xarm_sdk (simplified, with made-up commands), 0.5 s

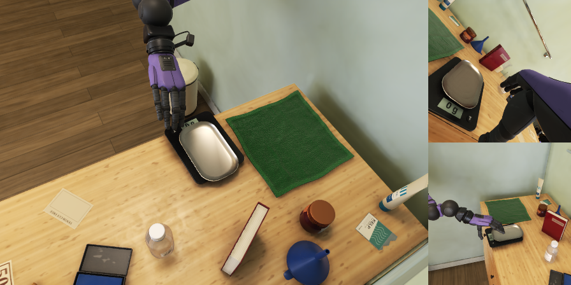R 359 -306 95, 32 -27 -91, 93 -7 35, 93, tips 15 -9 122, 21 103 119, 4 104 123, -13 105 120, -29 99 100. Base. Camera 780 -470 673, -44 31 -84, 49 87 7
arm.set_servo_cartesian([358.7, -306.2, 95.0, 158.6, 13.3, 80.5])
arm.set_gripper_position(850)
arm.move_thumb(15.1, -9.3, 121.8)
arm.move_index(21.1, 103.3, 119.1)
arm.move_middle(4.1, 104.0, 123.1)
arm.move_ring(-12.5, 104.5, 119.9)
arm.move_little(-28.8, 99.2, 99.8)
base.move(0.0, 0.0, 0.0)

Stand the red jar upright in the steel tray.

arm.set_servo_cartesian([419.8, -275.4, 100.0, 160.7, 15.8, 87.4])
arm.move_thumb(15.4, -9.4, 121.6)
arm.move_index(21.2, 103.6, 119.1)
arm.move_middle(4.1, 104.9, 122.8)
arm.move_ring(-12.4, 104.9, 119.7)
arm.move_little(-28.3, 101.6, 98.9)
